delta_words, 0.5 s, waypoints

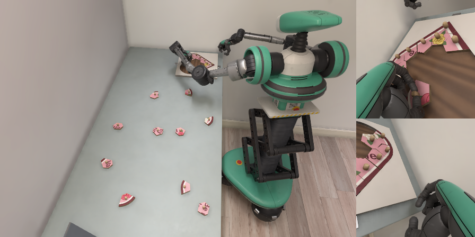R 332 1073 1750, -1 100 3, -60 -3 80, 10, tips 18 29 106, 18 65 108, 7 44 74, -10 40 66, -21 40 59. L 67 1110 1660, 2 100 5, -63 5 -77, 1, tips 18 -34 106, 19 -56 109, 6 -44 67, -10 -41 59, -22 -40 54. Base. Camera 1942, 0 70 71, 100 0 0

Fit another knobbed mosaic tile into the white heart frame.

R right 0 open 1t500500500i500500500m500500500r500500500l500500499 L up 6 open 6t500504501i500496500m500500501r500500500l500500500 B500500500
